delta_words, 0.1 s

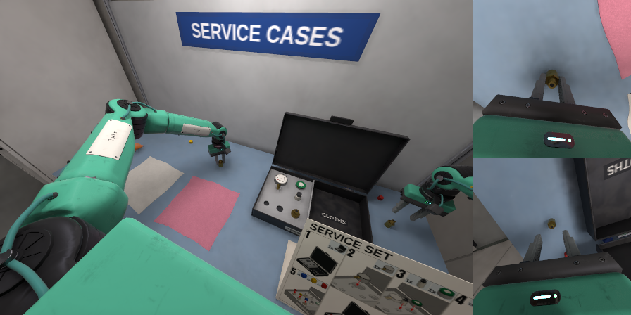R 633 563 289, 1 100 0, -81 1 59, 42. L -94 634 640, -1 100 0, -92 -1 -38, 26. Base. Head 26 43. Camera 669, 0 69 73, 100 0 0

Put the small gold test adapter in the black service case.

R right 1 down 2 L left 1 up 18 tipaway 0 close 6 B500500500 E500500
